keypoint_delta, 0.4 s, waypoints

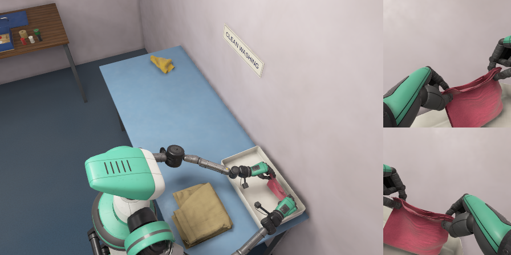R 528 1389 677, 42 64 64, 63 -72 30, 0, tips 15 41 123, 17 55 125, 6 45 63, -10 43 56, -22 42 51. L 472 1391 798, 77 63 -9, -63 72 -30, 0, tips 15 -40 123, 16 -54 124, 7 -45 63, -10 -43 56, -22 -42 51. Base. Camera 2320, 2 77 63, 100 -2 0

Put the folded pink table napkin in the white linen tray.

R496506497494504499494505499t504532483i506468482m500500500r500500500l501499500 L496505497495505500496506500t504468483i506529484m500500500r500500500l500500500 B500500500
